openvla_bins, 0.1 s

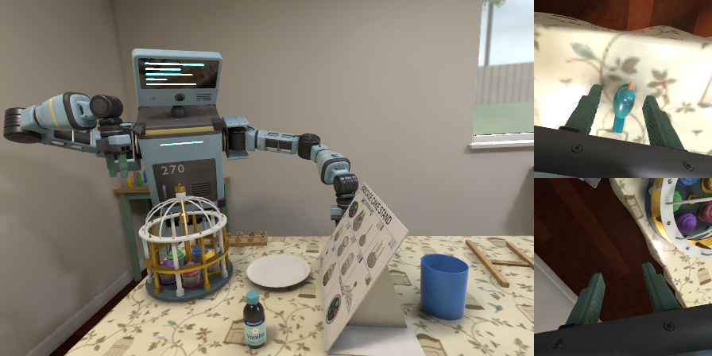R -476 -14 908, 7 98 20, 88 4 -47, 46. L 305 225 1083, 8 98 20, 96 -2 -28, 50. Base. Camera 470, -6 -98 -19

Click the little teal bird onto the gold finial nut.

128 128 128 128 128 128 107 128 128 128 128 128 128 28 128 128 128
